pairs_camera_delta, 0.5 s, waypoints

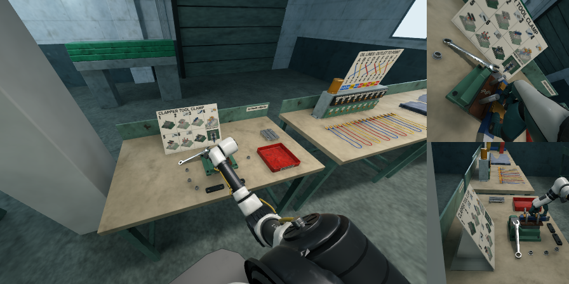R 53 102 827, 17 72 68, -29 -62 73, 11, tips 18 28 107, 18 64 108, 6 43 70, -10 40 61, -21 40 55. Base. Camera 1568, 0 -76 -65

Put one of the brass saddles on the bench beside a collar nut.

position x=-10 y=-35 z=-31 rotation rx=-0.3 ry=+0.4 rz=+0.3 grip=-11 thumb thumb_x=+0 thumb_y=+6 thumb_z=-3 index index_x=+1 index_y=-6 index_z=-3 middle middle_x=+0 middle_y=+0 middle_z=-5 ring ring_x=+0 ring_y=+1 ring_z=-4 little little_x=+0 little_y=+2 little_z=-3 | base forward=+0 left=+0 turn_left=+0.0
